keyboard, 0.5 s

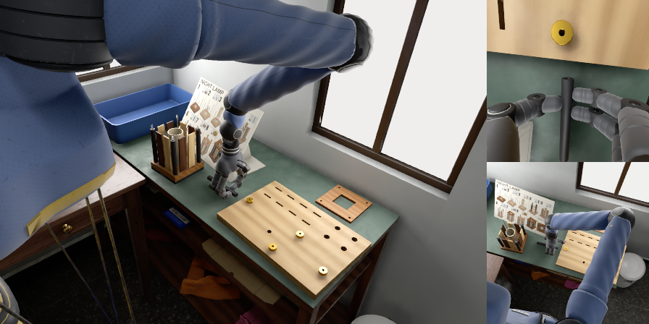R -13 827 1017, 0 100 0, -70 0 -72, 12, tips 0 -19 158, 15 15 160, -15 15 160. Camera 1611, 3 56 83, 100 -5 0

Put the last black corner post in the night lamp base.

> r16 x12
